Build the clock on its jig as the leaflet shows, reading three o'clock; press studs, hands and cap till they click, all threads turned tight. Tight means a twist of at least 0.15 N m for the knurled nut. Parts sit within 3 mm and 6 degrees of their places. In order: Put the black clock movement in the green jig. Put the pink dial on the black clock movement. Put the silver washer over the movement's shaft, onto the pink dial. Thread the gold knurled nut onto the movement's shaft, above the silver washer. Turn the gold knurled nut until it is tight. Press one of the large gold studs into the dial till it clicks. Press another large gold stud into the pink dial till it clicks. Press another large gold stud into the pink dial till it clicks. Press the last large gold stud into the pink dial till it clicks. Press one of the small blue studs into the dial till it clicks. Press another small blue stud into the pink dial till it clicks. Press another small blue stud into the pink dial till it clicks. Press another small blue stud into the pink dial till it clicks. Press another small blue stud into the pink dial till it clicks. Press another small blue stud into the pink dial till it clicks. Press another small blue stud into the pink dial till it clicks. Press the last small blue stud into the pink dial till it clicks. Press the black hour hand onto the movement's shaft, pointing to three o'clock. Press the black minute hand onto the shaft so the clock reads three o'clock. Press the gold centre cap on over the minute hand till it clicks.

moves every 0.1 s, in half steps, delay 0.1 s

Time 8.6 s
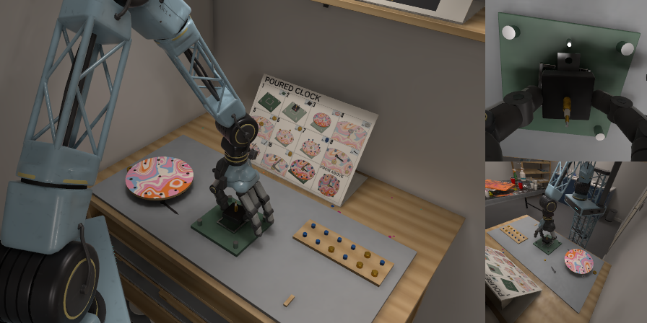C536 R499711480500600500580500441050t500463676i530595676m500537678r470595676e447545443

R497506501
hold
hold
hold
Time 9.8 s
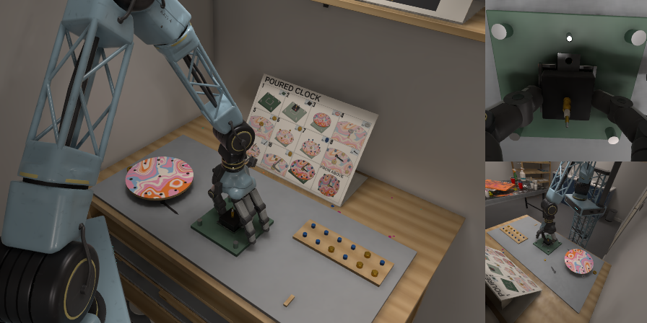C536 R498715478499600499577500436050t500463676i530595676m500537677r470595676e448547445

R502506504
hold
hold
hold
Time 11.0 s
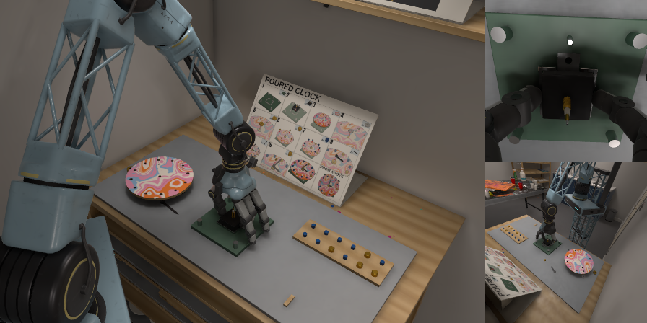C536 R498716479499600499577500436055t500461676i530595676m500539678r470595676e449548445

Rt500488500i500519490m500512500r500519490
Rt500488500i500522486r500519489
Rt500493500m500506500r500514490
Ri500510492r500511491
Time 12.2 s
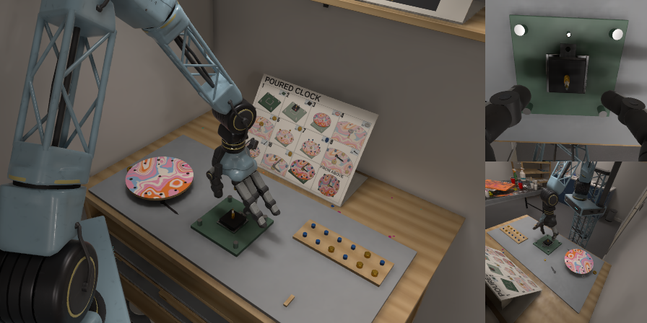C536 R498699479499600500577500436079t500448676i530623659m500551678r470625657e442539437

hold
Ri500503497
hold
Rt500487500i500500499m500488500r500494505
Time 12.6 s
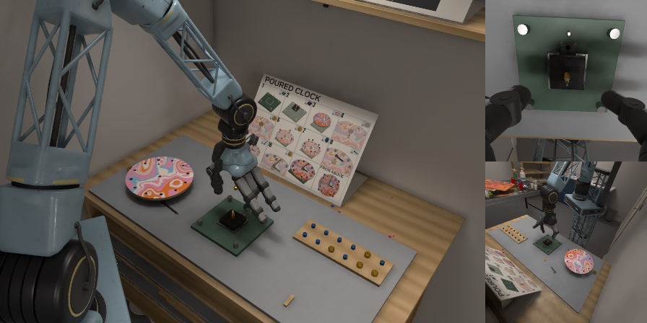C536 R498697479499600499577500436079t500448676i530622659m500551678r470625657e441538435

Rt500494502i500492507m500492502r500486511
Rt500494502i500489509m500484498r500486511
Rt500488500i500491507m500484497r500485510
Rt500482498i500485510m500484497r500485509
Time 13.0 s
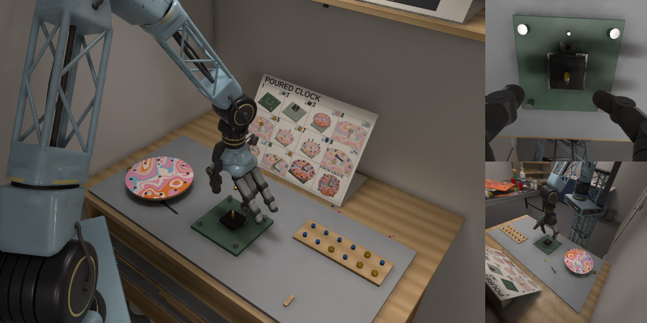C536 R498697479499600499577500436074t500440677i530613666m500537677r470612667e441538435

Rt500482497i500484509m500485496r500484509
Rt500486498i500484509m500485495r500484508
Rt500489499i500484508m500485495r500483507
Rt500491499i500483507m500486494r500483506
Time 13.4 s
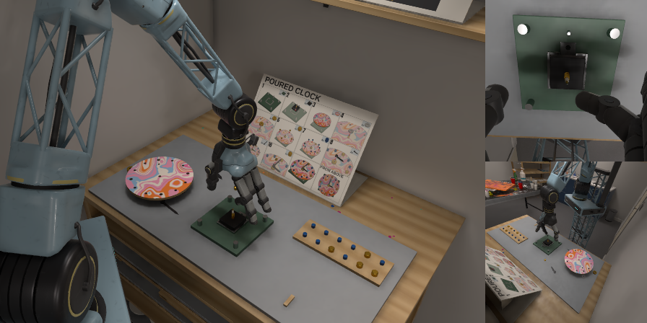C536 R498697479499600499577500436074t500421675i530592679m500518672r470593678e441538435

Rt500491498i500483506m500486493r500483505
Rt500491498i500483505m500487493r500483505
Rt500492498i500483504m500487492r500483504
Rt500493498i500486503m500488491r500482503
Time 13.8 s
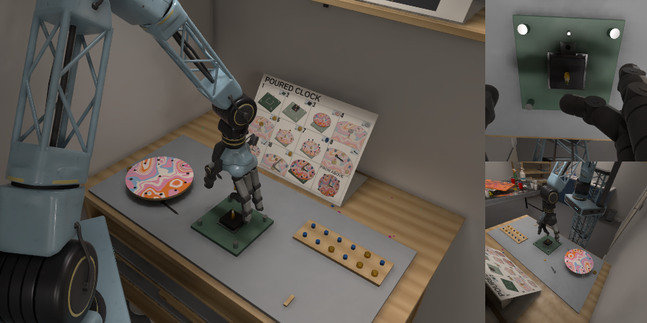C536 R498697479499600499577500436068t500410674i530566689m500501664r470572684e441538435

R499500502500498500500t500493498m500488491r500482502
R492500516501492503500t500493498i500497500m500489491r500482501
R482500534499484509500t500494498i500497500m500489490r500482500
R473500559498472513500t500493498i500495500m500490490r500482499
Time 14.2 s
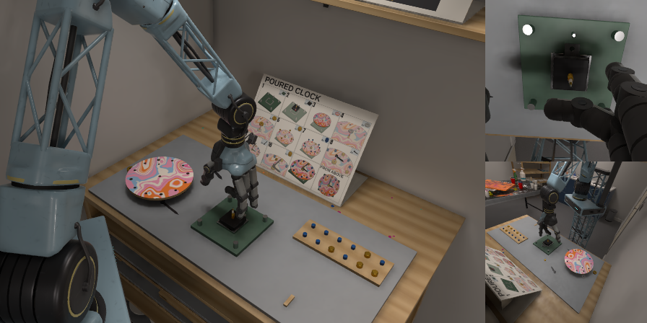C536 R497697481498600499579501439061t500402671i530553691m500487653r470550687e441538435

R462500578499464519500t500493497i500491500m500490489r500483499
R456500591502458523500t500493497i500491500m500492490r500483498
R455500592503458524500t500491495i500491500m500494491r500483497
R453500596505456525500t500492495i500492499m500497493r500484496
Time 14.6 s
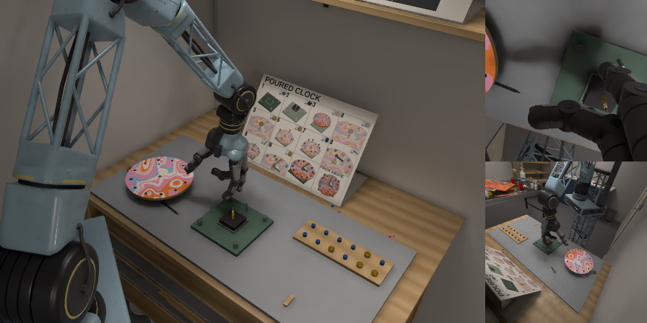C536 R489697497485599496591512461058t500394668i530544691m500475640r470528685e446543440

R453500596507456526500t500491494i500493499m500499494r500488496e533546541
R453500596508458524500t500492494i500494499m500500495r500491496
R454500594509458526500i500493499m500500495r500493497
R455502592512460525500t500498498i500493499m500500495r500494496
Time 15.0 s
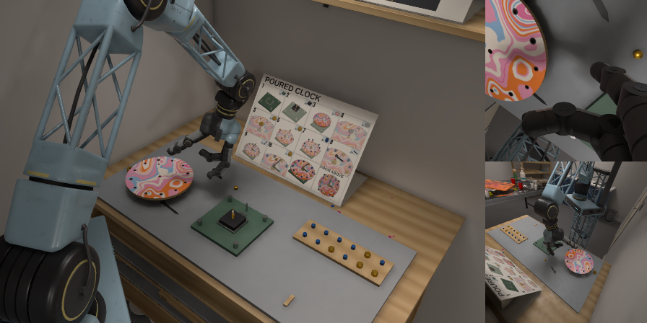C536 R479697517470595493595529491066t500384661i530535690m500474632r470513680e452552449

R460506584512464525500i500494499m500500495r500495497
R469514564509474518500t500499500i500495498m500500495r500496497
R482518538508484513500i500496498m500500495r500496496
R492512516i500496498m500500495
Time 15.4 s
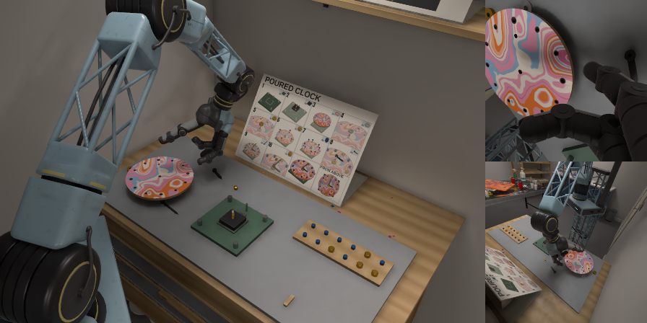C536 R471699532459591490589542515068t500382660i530527688m500474626r470507676e459564457

Rt500501500i500495498m500501495r500498498
R500500500t500501500i500494498m500501495
Rt500499500i500494498
Ri500495497
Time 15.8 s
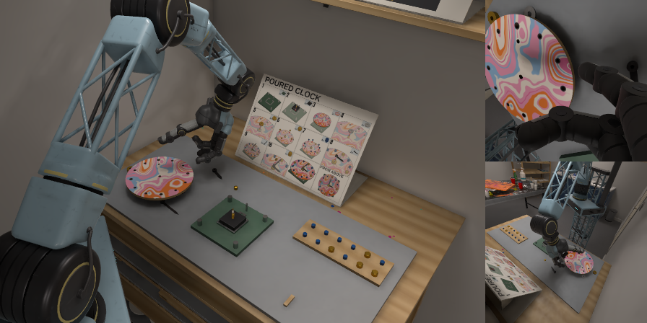C536 R470700533457590491588544517068t500383660i530521685m500475620r470504674e460566458

Rt500500501i500496498
R499502497i500496497
R504518486t500501501i500495497
R510536475i500495497
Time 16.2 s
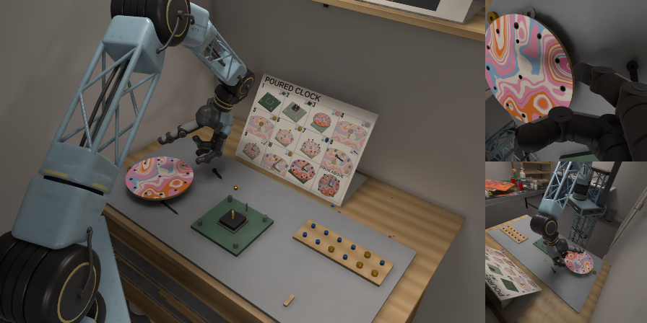C536 R470701533457590491588544517069t500383660i530515682m500475619r470504674e460566458

R516550465i500495497
R516558462i500495497
R512558467i500496497
R506552477i500496497
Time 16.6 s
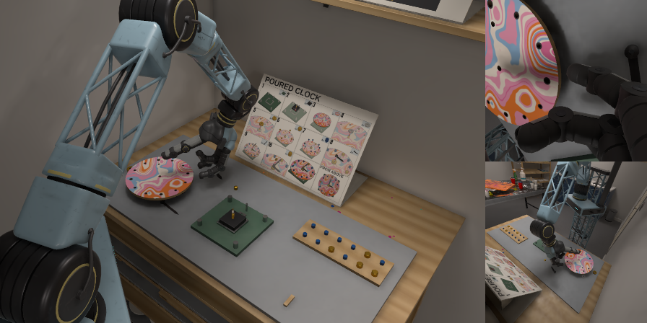C536 R473711526457590491588544517069t500383661i530509678m500475619r470504674e464568458

R498540489i500496497
R487532494i500497497
R479518495e484506509
R470506494e479496505
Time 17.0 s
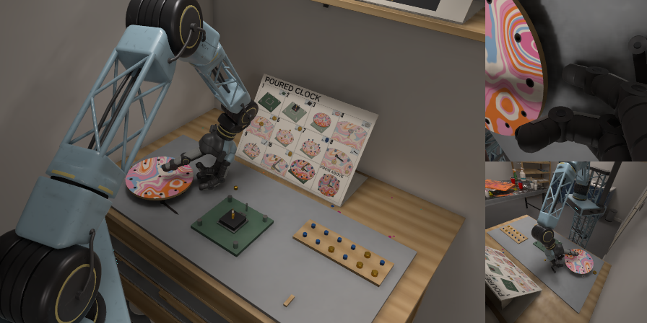C536 R472720524457590491588544517068t500383661i530504674m500475619r470504674e466572460

R466498494
R468498493
R468500493
R470500494
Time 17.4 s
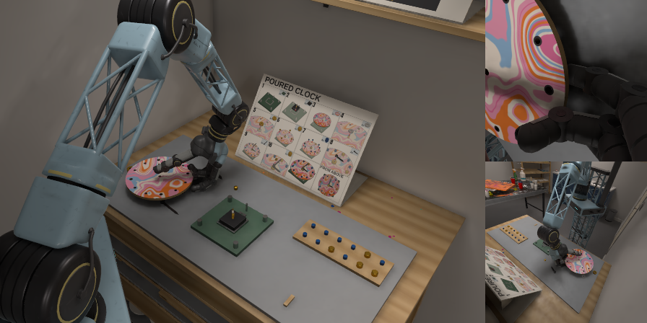C536 R466720523457590491588544517068t500383661i530504674m500475619r470504674e462570460

R482500495
hold
hold
hold
R500498500i500492495r500492495
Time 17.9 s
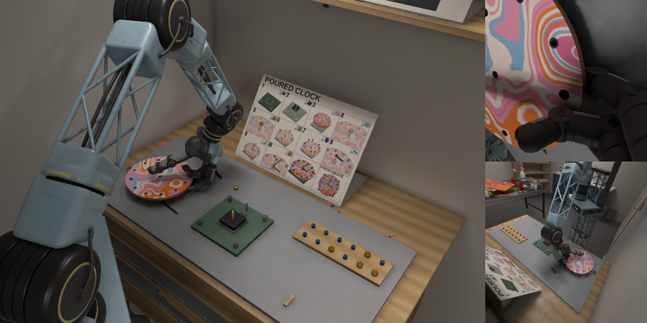C536 R462720522457590491588544517068t500383661i530504674m500475619r470504674e460569460

Ri500488493r500487493
Ri500489493r500489493
Ri500488492r500492494
Ri500487491m500501502r500492493
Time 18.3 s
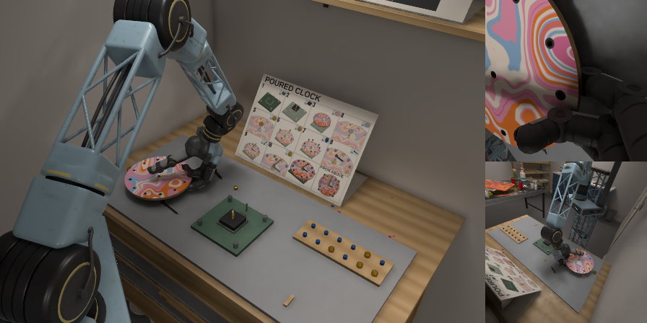C536 R462720522457590491588544517068t500383661i530494668m500474617r470494668e460569460

Ri500487491m500501504r500490492
Ri500488491m500503508r500489491
Rm500505511r500488491
Ri500492493r500489491
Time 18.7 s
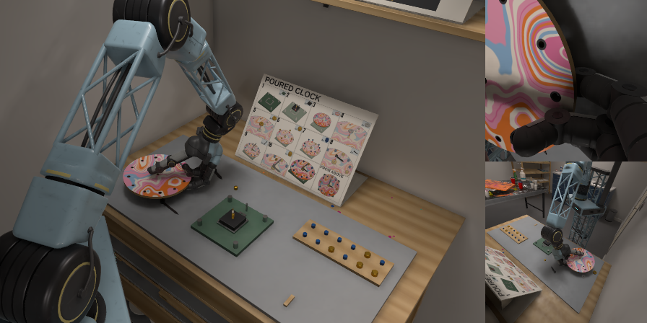C536 R462720522457590491588544517066t500383661i530489665m500473616r470490664e460569460

Rm500505511
hold
hold
hold
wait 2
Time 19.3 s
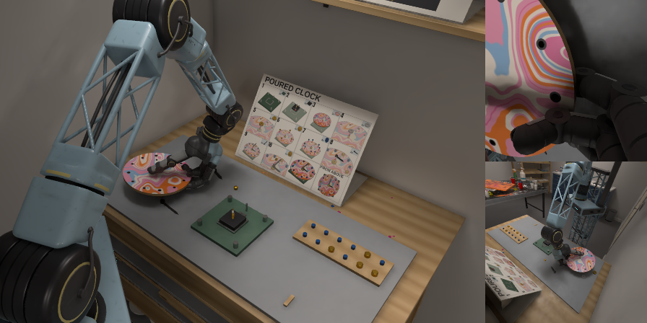C536 R462720522457590491588544517066t500383661i530488664m500472617r470488663e460569460

hold
R503472499502500487500
R507448497504502476500
R511430491503506481500
R526436476501510491500
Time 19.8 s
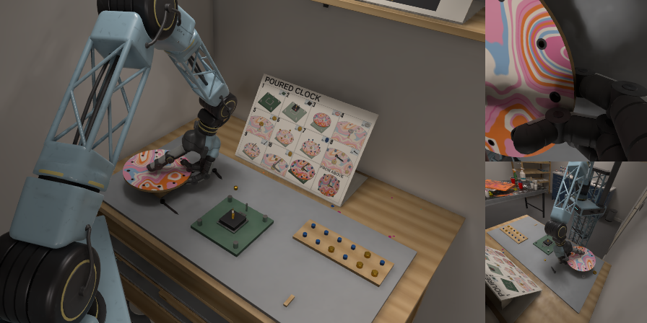C536 R463713522467594493593534517066t500383661i530488664m500472618r470488663e455563458

R546448464499516497500
R555460450499522502500
R560472444501526503500
R565482440499528502500
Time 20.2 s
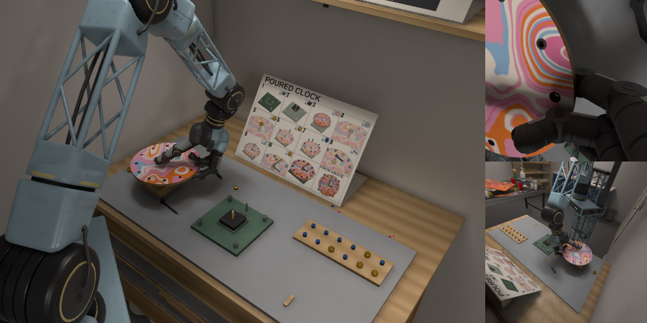C536 R472704514469595498595532505066t500383661i530488664m500472618r470488663e454553449

R566490438499528502500e524478468
R563492439499528502500
R562496440499528502500
R562498440499528502500
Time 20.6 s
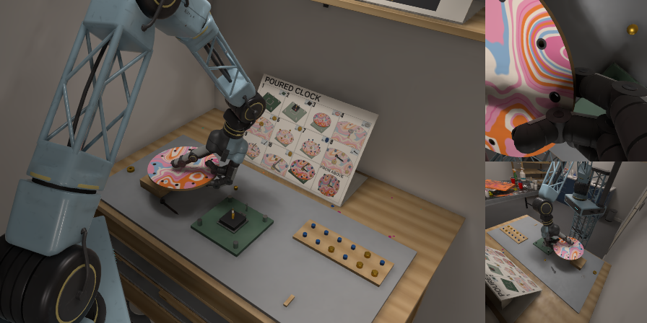C536 R486702502469595504594532485066t500383661i530488664m500472618r470487663e459548442

R560498439500528500500
R560498439500528500500
R559498441500528500500
R556498441501528503500
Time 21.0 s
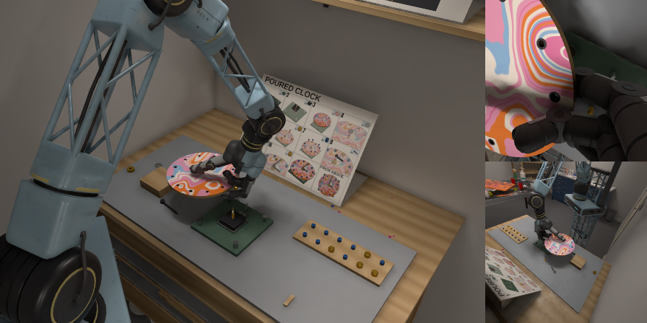C536 R498702489470595510589531466066t500383661i530488664m500473618r470487663e465545436

R555500443501528503500
R555502443500528500500
R552510444500528500500e522498481
R546518449500526500500
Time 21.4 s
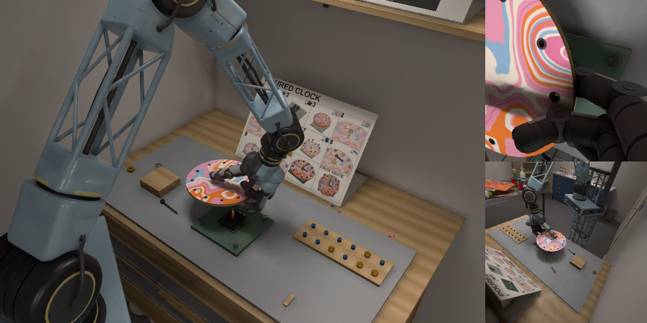C536 R509702478473595516580532449066t500383661i530488664m500473618r470487663e471543430

R535528466500518500500
R522534478500510500500
R508524491
hold
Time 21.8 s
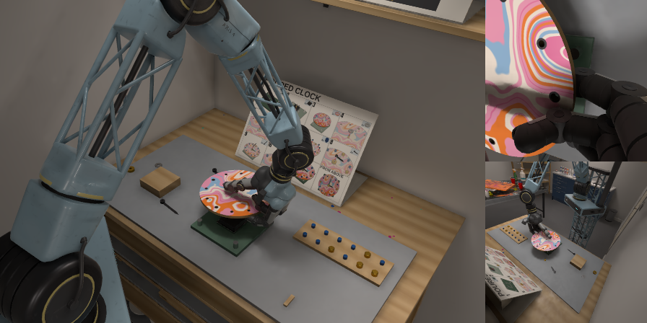C536 R516708471475595519573532440066t500383661i530488664m500473618r470487663e476545429

hold
R498498499
hold
hold
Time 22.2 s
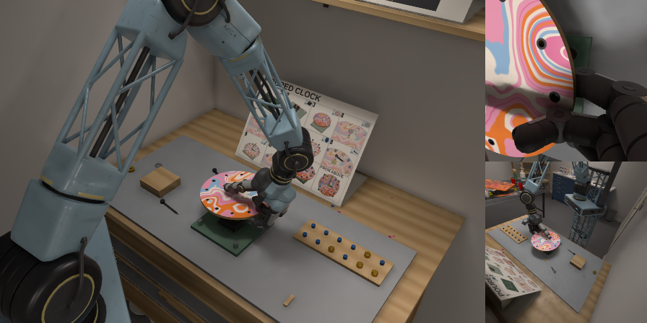C536 R516709471475595519574531440066t500383661i530488664m500473618r470487663e477546429

R495500482504502501500
R491502463
R488504449506502502500
R486504452
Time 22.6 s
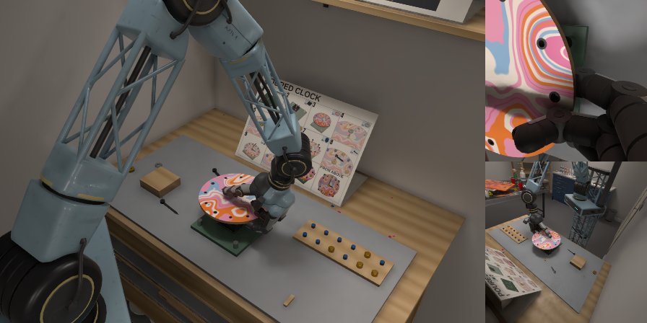C536 R515709467475595521573532440066t500383661i530488664m500473618r470487663e478545427

R490508464
R493508481502500501500
R499510494
R499512497
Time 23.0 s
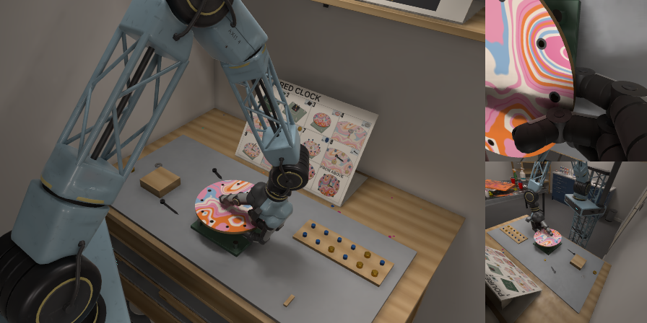C536 R513711461475594522573534440066t500383661i530488664m500473618r470487663e481544423

R501514498
R500514500
R500516500
R500514500
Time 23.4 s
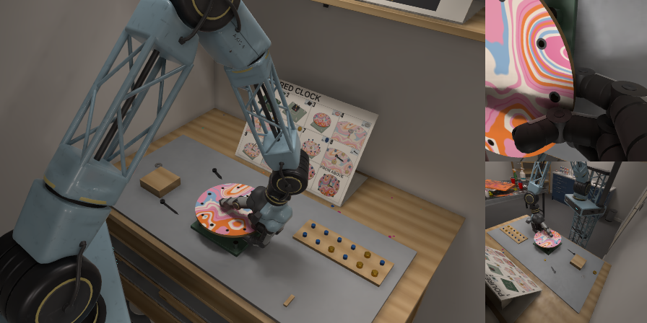C536 R513714461475594522573534440066t500383661i530488664m500473618r470487663e483545423

R500508500
R500502500
hold
hold
hold
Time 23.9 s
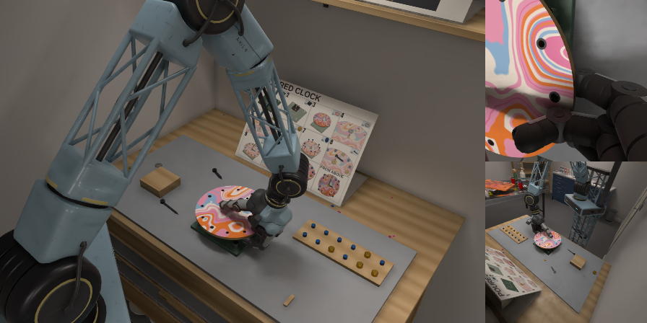C536 R513716461475594522573534440066t500383661i530488664m500473618r470487663e484547424

R500502500
R502506501500498500500
R502506501
R500502500500500500500
R498500499
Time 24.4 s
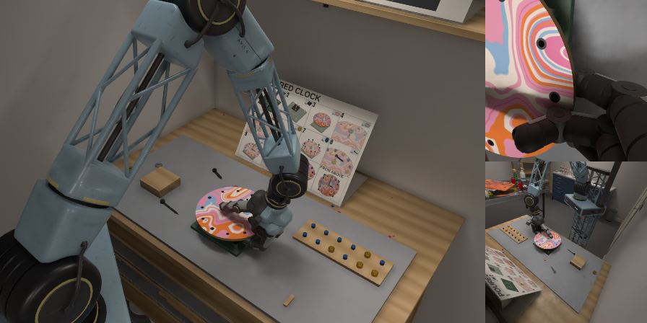C536 R513717461475594522573533441066t500383661i530488664m500473618r470487663e485547425

hold
R497500501
hold
R500500500
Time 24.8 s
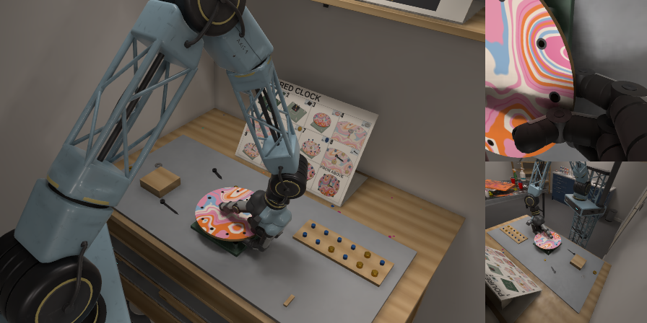C536 R513718461475594522573533440066t500383661i530488664m500473618r470487663e484547425

R503502499
hold
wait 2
R500502500500500500500
R500506500498500499500
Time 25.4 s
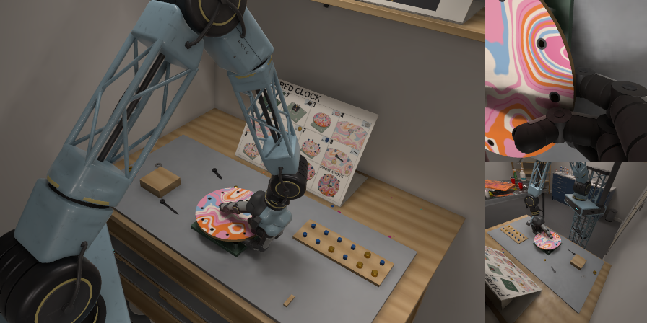C536 R513718461475594522573533440066t500383661i530488664m500473618r470487663e485548425

R500506500498500496500
R501504498
R501502498
hold
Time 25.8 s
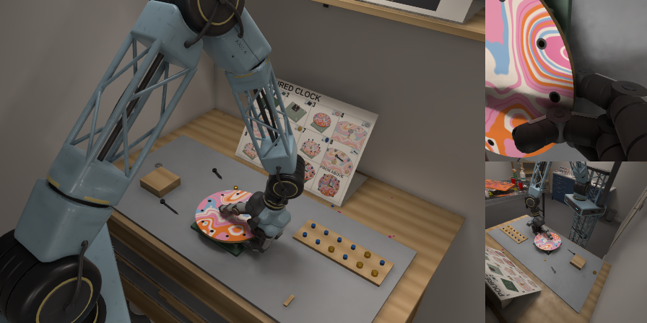C536 R513719461477595520574530440066t500383661i530488664m500473618r470487663e484548427

hold
hold
Ri500507506m500503501r500507506
Ri500512508m500504501r500512508
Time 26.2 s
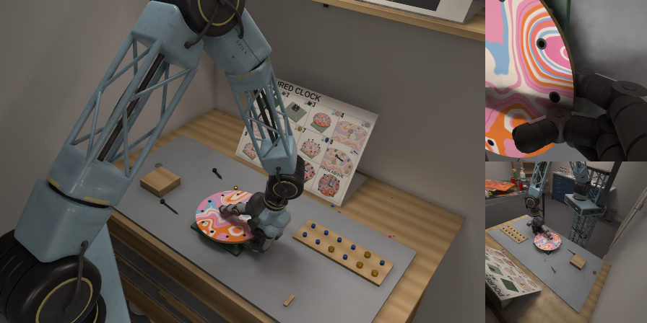C536 R513720461477595520574530440066t500383661i530488664m500473618r470487663e484548427

Ri500514508m500505502r500514508
R498500499500500500500i500515507m500502501r500511507
Ri500511506m500499500r500504504
R501502498i500507505r500500503
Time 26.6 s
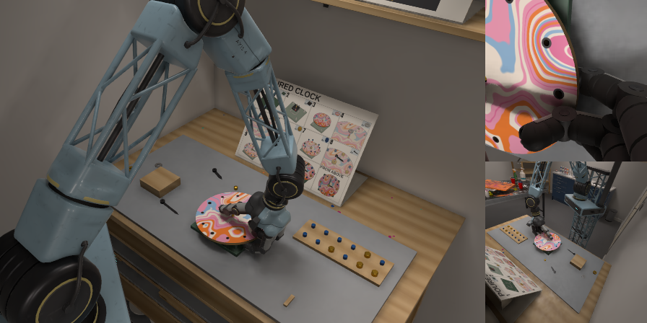C536 R513719461477595520574530440071t500383661i530499671m500477620r470498670e484548426

Ri500503504m500498499r500497502
Ri500501503r500497501
R498504499498500499500i500500503r500499502
Ri500502503r500502503
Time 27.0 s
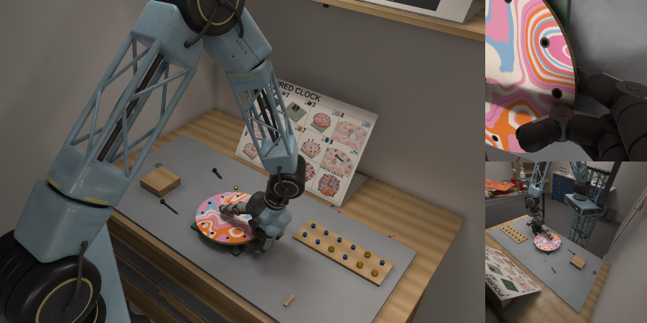C536 R513719461477595520574530440069t500383661i530497672m500475619r470495672e484548426

hold
R497506501
R497506501502500501500
R501502498504500508500
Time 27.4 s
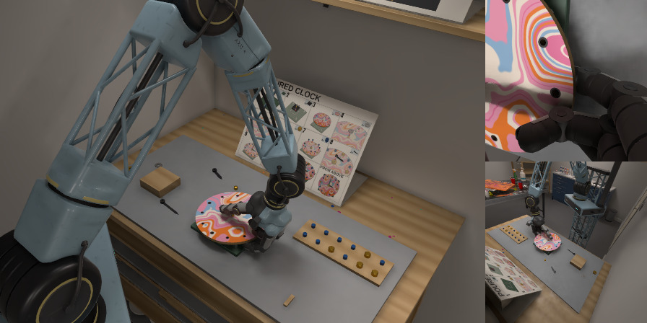C536 R513719460477595520574530440069t500383661i530497673m500475619r470495673e484548427

R505500496507500514500e532514492
R511502491516500523500i500506503r500507502e552526487
R516504484523500530500i500510504r500509502
R521506480520500523500i500513505r500506501
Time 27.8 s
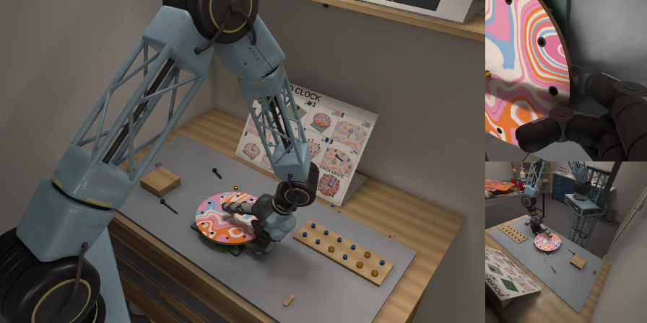C536 R514719460466590527570543443069t500383661i530499675m500475619r470499674e490550425

R526504479512500515500i500508502r500502500
R526500479506500506500i500500498r500500499
R528498476i500496497
R523488480498500496500i500496497r500501499
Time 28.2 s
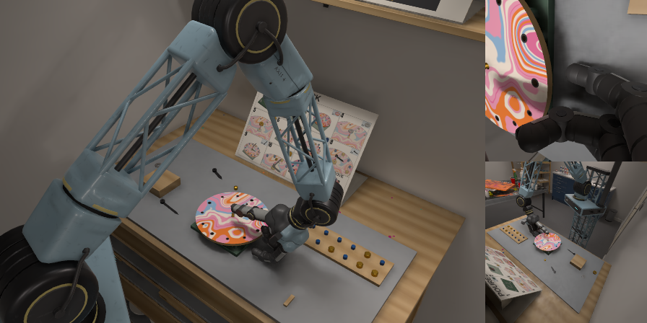C536 R519719456458584534565554447069t500383661i530507677m500475619r470503675e501556419

R512474489492500490500i500497498
R501464498488500485500
R497460501485500483500i500499499
R496460502485500483500
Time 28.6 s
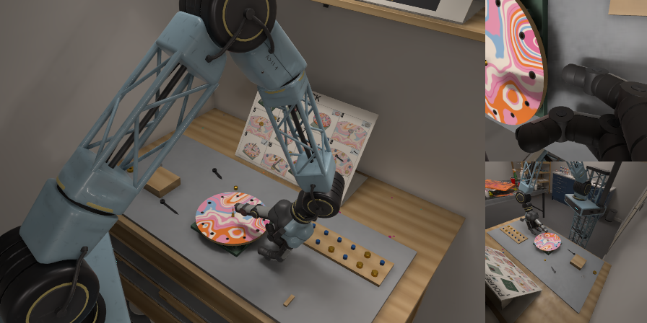C536 R522714454464589529569546444069t500383661i530504674m500475619r470504674e496551418

R494458506485500483500
R495458504485500483500
R495458504483500482500
R495460504483500482500
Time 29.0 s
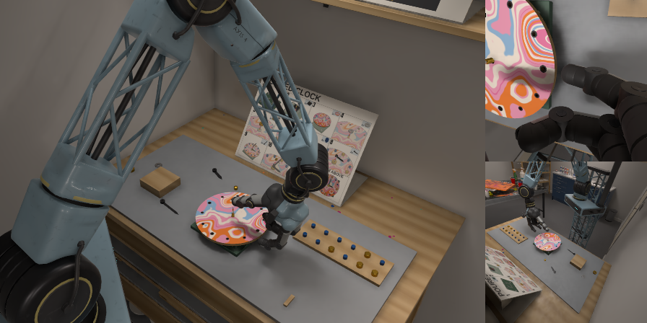C536 R521705454476595520573531440069t500383661i530504674m500475619r470504674e482542420

R495462504485500483500
R496466502487500484500
R498474503489498488500
R498486503
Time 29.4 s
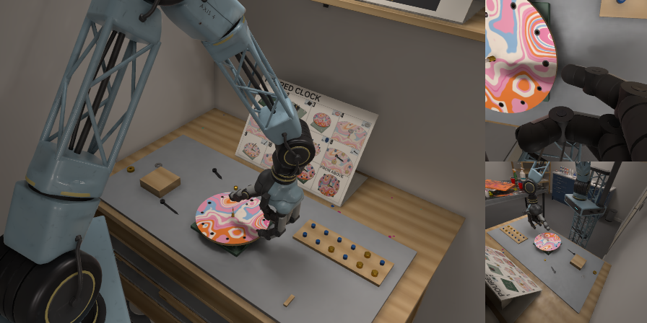C536 R521698454487599510576517437069t500383661i530504674m500475619r470504674e468536422

R499496502497500498500
hold
hold
hold
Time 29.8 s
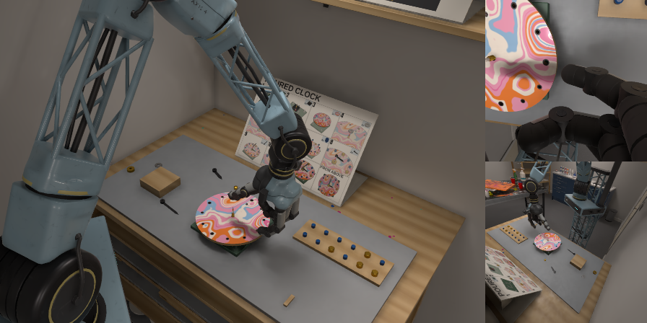C536 R520697454489599508577514437069t500383661i530504674m500475619r470504674e464535423

hold
R501500498
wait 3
R500500500i500506503m500501507r500506503
Rt500506505i500534511m500516535r500535511
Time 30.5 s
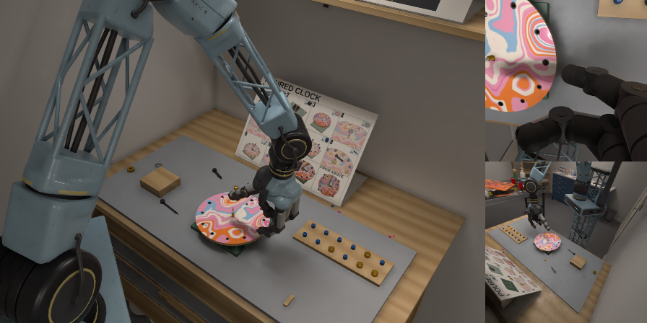C536 R521697454489599508577514437069t500383661i530504674m500475619r470504674e464535423

Rt500515511i500580505m500560561r500580505
Rt500521513i500602485m500600551r500602485
Rt500519511i500576480m500597523r500575480
R500500500i500538483m500563498
